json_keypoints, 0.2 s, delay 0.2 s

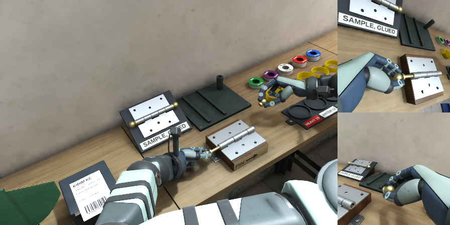R 476 -52 80, 20 79 -58, 94 1 33, 11, tips 12 27 104, 20 50 105, 5 52 105, -9 36 47. L 437 181 41, -20 -93 -31, -82 -1 57, 11, tips 12 -26 104, 20 -50 106, 5 -50 105, -8 -34 51. Base. Camera -7 477 646, 69 -32 -65, -50 -86 -10
{"right": {"points": [452.1, -146.9, 149.2, 461.3, -52.2, 74.5, 490.8, -52.1, 84.9], "thumb": [12.4, 27.0, 104.1], "index": [20.1, 50.0, 105.2], "middle": [5.1, 51.8, 104.7], "ring": [-8.7, 35.8, 47.1]}, "left": {"points": [461.8, 292.7, 77.7, 424.5, 181.1, 49.5, 450.3, 181.4, 31.8], "thumb": [12.2, -26.1, 104.5], "index": [20.5, -49.9, 105.7], "middle": [4.8, -50.0, 105.0], "ring": [-8.2, -34.1, 50.6]}, "base": [0.0, 0.0, 0.000]}

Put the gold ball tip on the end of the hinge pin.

{"right": {"points": [410.9, -136.0, 87.5, 429.5, -24.6, 45.8, 449.0, -28.1, 50.1], "thumb": [13.4, 39.4, 100.1], "index": [18.8, 43.4, 103.1], "middle": [4.9, 45.5, 102.1], "ring": [-8.7, 35.8, 47.0]}, "left": {"points": [462.4, 270.3, 78.1, 429.7, 158.8, 46.7, 446.2, 158.9, 35.4], "thumb": [14.2, -41.0, 99.5], "index": [18.8, -41.8, 102.5], "middle": [4.5, -44.1, 102.5], "ring": [-8.2, -35.1, 47.7]}}
